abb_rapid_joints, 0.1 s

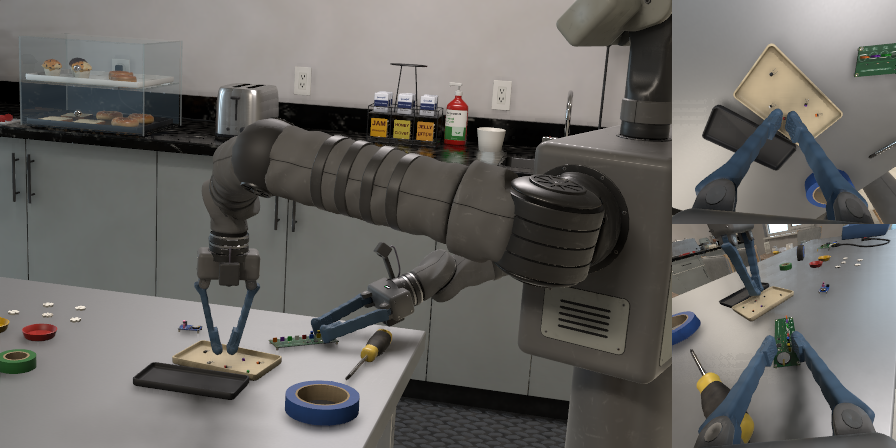R joints 52 54 -80 96 -35 18 -93, 595 -123 25, 47 82 -33, 87 -50 0, 24. L joints 99 12 -122 65 134 -80 23, 643 92 39, 1 1 -100, -72 -70 -2, 6. Camera -397 1285 615, 56 -80 -22, -81 -58 5
T_ROB_R: MoveAbsJ [52.2,54.3,-80.0,95.9,-35.3,17.9,-93.3], vmax, fine, tool0;
T_ROB_R: g_MoveTo 24.0;
T_ROB_L: MoveAbsJ [99.0,11.9,-122.3,64.5,134.1,-79.7,22.8], vmax, fine, tool0;
T_ROB_L: g_MoveTo 6.4;

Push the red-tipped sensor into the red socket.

T_ROB_R: MoveAbsJ [52.0,54.1,-80.3,95.4,-35.5,17.8,-93.4], vmax, fine, tool0;
T_ROB_L: MoveAbsJ [98.7,12.5,-122.6,66.0,132.6,-78.4,22.5], vmax, fine, tool0;
T_ROB_L: g_MoveTo 8.2;
